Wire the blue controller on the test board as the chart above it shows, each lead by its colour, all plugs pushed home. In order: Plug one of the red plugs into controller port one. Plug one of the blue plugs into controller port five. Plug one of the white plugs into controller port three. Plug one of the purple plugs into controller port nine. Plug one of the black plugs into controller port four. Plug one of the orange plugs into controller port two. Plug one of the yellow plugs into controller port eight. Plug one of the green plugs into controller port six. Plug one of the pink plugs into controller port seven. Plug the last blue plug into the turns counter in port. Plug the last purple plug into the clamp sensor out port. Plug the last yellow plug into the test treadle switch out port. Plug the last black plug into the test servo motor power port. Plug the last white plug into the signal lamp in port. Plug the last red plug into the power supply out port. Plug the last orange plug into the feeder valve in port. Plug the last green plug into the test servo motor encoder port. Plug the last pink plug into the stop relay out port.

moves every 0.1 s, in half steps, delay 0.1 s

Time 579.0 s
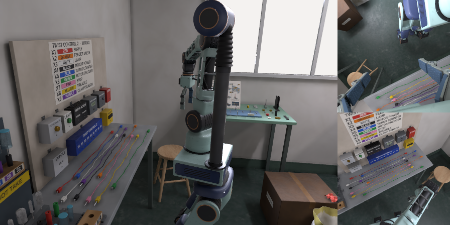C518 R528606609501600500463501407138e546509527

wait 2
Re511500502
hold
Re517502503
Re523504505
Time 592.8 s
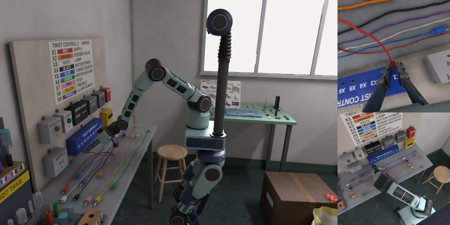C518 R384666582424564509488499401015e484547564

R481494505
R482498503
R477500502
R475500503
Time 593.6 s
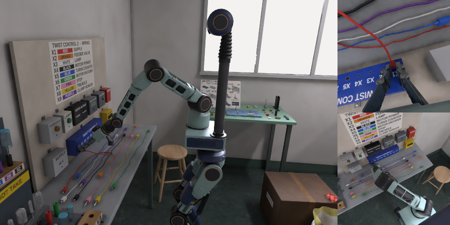C518 R378665582425566509488500401015e481548566

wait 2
R490500501
R503500499501500503500
R504500500
hold
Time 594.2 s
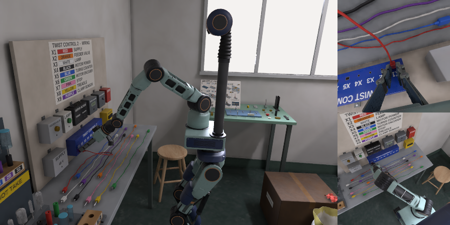C518 R378665582425565509488500401015e482548566

hold
R503500499500500500512
hold
hold
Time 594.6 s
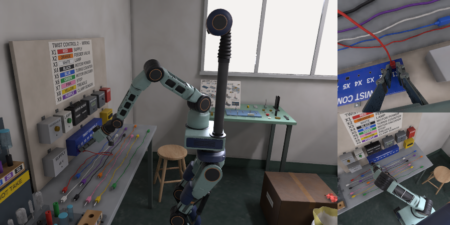C518 R378665582424565509488500401017e481548566

hold
hold
hold
R510492499
R523480498
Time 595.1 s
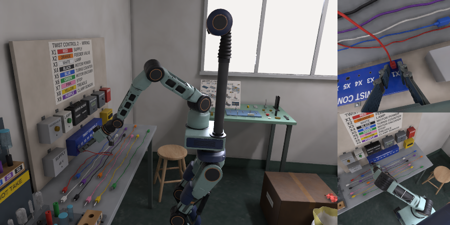C518 R379665582424565509488500401027e482548566

R535466496500496500500
R545460495500490500500
R545456492500482500500
R533462488500472500500
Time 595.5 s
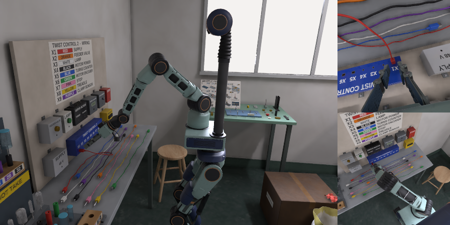C518 R388656581424565503496500400027e489537571

R518476478500466500500
R506488471498462499500
R496498460498462499500
R490504456500462500500
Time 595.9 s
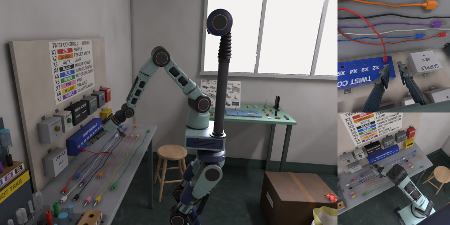C518 R391653575426565483522500403027e488532586

R489508453500460500500
R491506454498462499500
R489506453498460499500
R489508453500460500500
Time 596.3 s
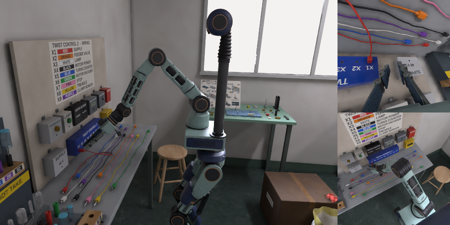C518 R389654565432565465546500411027e484534594

R490508456500462500500e471528550
R491506454497462501500e470532545
R489506453497460501500e471536536
R490510456499462502500
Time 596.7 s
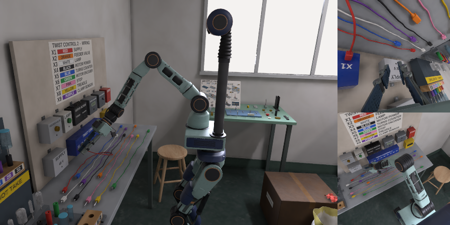C518 R386655555445564447570500429027e478539605

R493522463500464500500
R495536471500468500500
R497556482500472500500
R501564491500478500500
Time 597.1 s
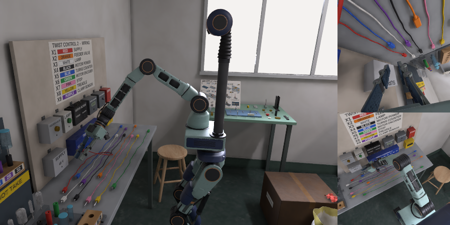C518 R385662548461564434586500449027e471549607

R501554498499486502500
R500536500499492502500
R499518502500496500500
hold
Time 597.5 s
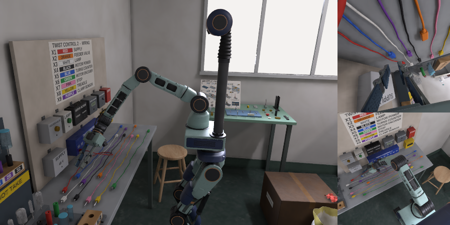C518 R385672547468564430591500458027e464560607

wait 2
R500500500
hold
R496504495500492500500
R492512490500482500500
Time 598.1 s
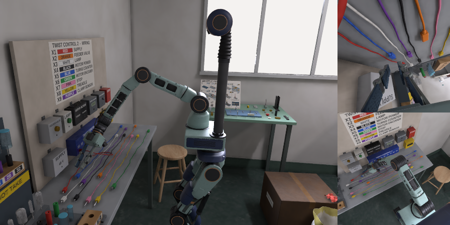C518 R385672547468564430591500458027e464561607

R490520486500476500500
R491526485500474500500
R495530490500480500500
R498530496
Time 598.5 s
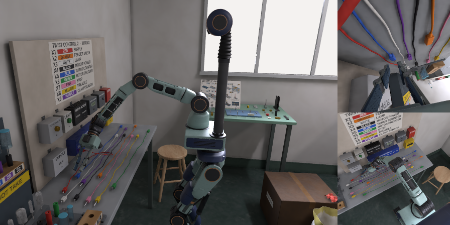C518 R383677544482565426597500476027e459573603

R500524500499498502500
R500516500
hold
hold
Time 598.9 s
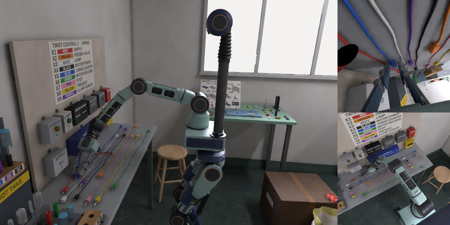C518 R383682544483564425598500478027e458576603

R500500500
R500500500500500500473
hold
hold
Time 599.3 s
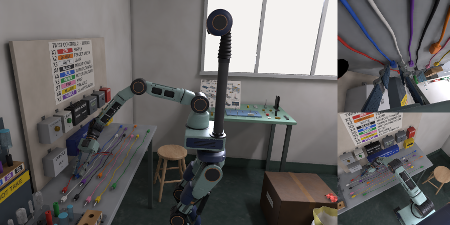C518 R383682544483564425598500478024e458576603

hold
hold
hold
hold
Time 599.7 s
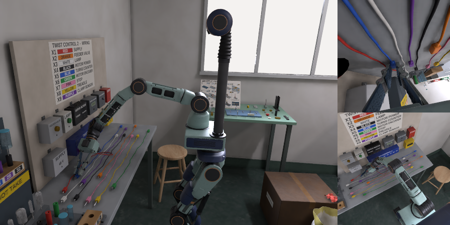C518 R383682544483564425598500478015e458576603

hold
R504488500499502497500
R510472499499506494500
R519450500497512489500
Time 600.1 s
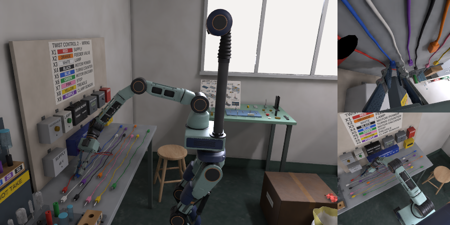C518 R384680544483564425597499477015e459575603

R526436504496514483500
R527430514494518480500e528432512
R526428523490520478500
R526428535490522475500
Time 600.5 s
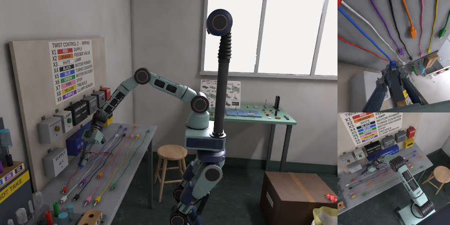C518 R390664547481563425591483462015e465557605

R524432538488524474500
R522432540485524474500
R521432541484524476500
R522432540483524478500
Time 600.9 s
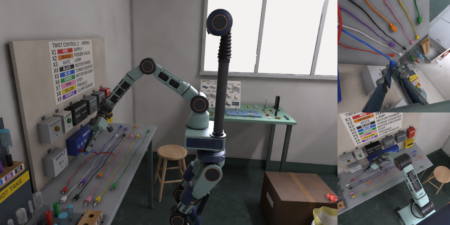C518 R394650555478560423579465450015e471548608

R521432541483526478500
R521436541481524477500
R519446542480522478500
R515468552479524480500
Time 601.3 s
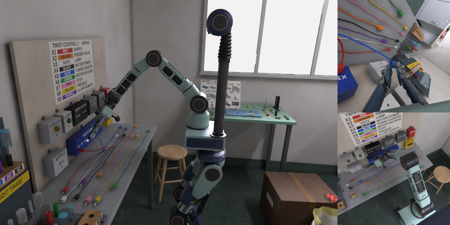C518 R399635565472553420559444442015e482536614

R513492560478526482500
R508516566477526484500
R505532571479524485500
R504540573476524485500
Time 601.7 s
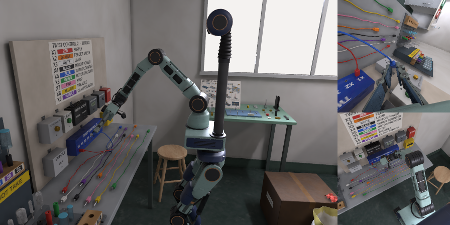C518 R401636577463545419541429442015e483536620

R504538573476524485500
R505538571477526488500
R507538572476526490500
R504538573476526490500
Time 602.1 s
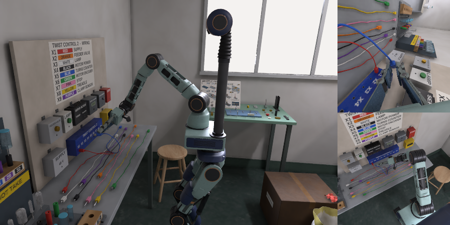C518 R402644594452535420522416450015e480544631

R503538575475526491500
R504536573474526493500
R505536571474526493500
R504536570473524495500
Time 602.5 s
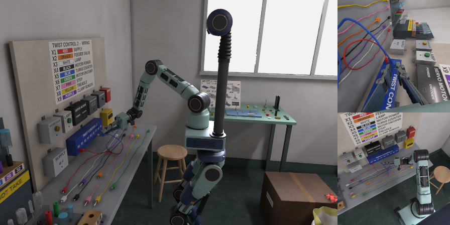C518 R403652610438523425508406466015e478554644

R497538566473524498500
R485540552475526499500
R470540533475526499500
R458540519477522500500
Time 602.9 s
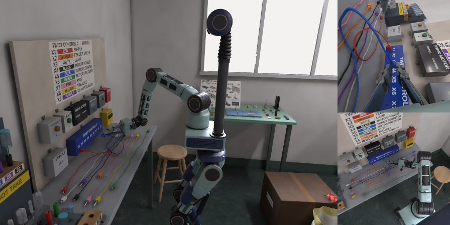C518 R400662623424508436501401487015e477572657

R453540511479520499500
R464530506486516500500
R477518502490512501500
R489508503
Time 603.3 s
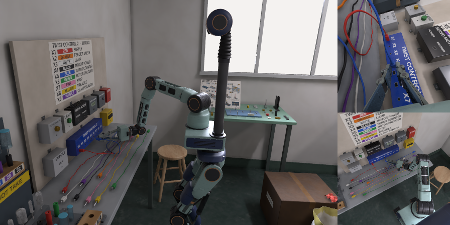C518 R392668625417500444500400499015e476583659

hold
hold
hold
R496502507
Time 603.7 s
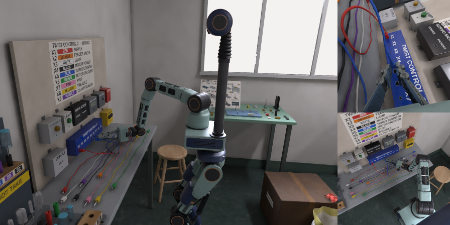C518 R392669625416500446500400500015e475584659

R490504513
R487506513
R485504509
R482502506
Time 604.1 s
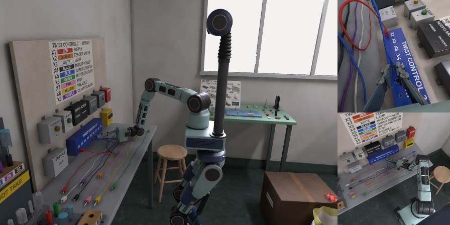C518 R389670628416500445500400500015e475586659

R481500505
R476500504
R475500503
R473498502
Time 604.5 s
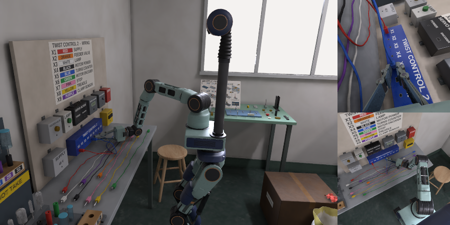C518 R385670629417500445500400500015e475588659

R473498502
R476498501
hold
hold
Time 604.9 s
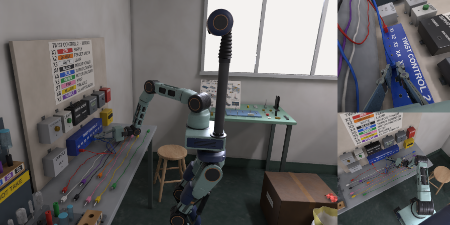C518 R384670629417500444500400500015e474589658

R493498500
R501498498
R503498499500502500500
R503498499
hold
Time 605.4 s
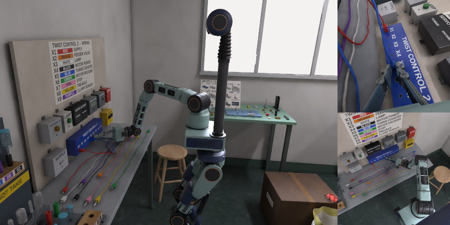C518 R384670629416500445500400500015e474588658

hold
R503498499499498502512
hold
hold
hold
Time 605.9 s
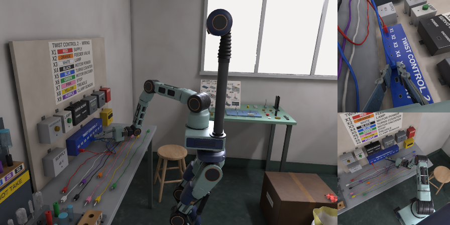C518 R384669629417500445500400500027e474588658

hold
hold
R512502507
R524500515
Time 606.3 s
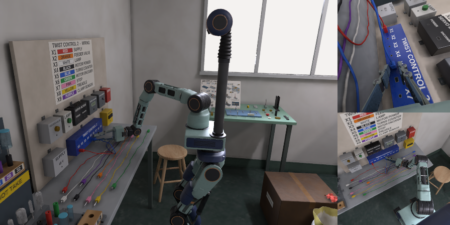C518 R385670629417500445500400500027e475588659

R539488524501502498500
R549472528503506495500
R544446520504510490500
R534428509506514487500
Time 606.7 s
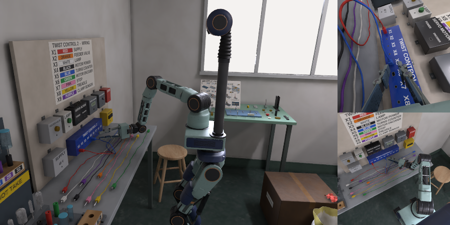C518 R393665634415503448497400499027e478582661

R526430507509518482500
R519444512508520479500
R510470518509522477500
R505494522512524477500
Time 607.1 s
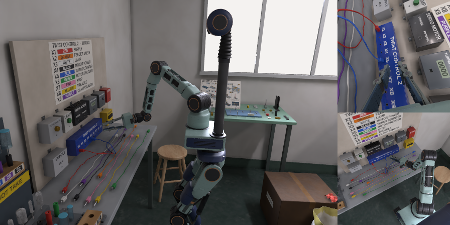C518 R399652637409518462483402494027e485557656

R505504526513524475500
R505504529513524475500
R505504529513526475500
R505506526516526474500
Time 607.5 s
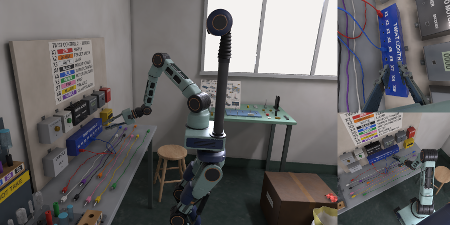C518 R400652643409538482463407490027e489543647

R504506528516524474500
R505504529516524474500
R505504529516524474500
R505504526516524474500
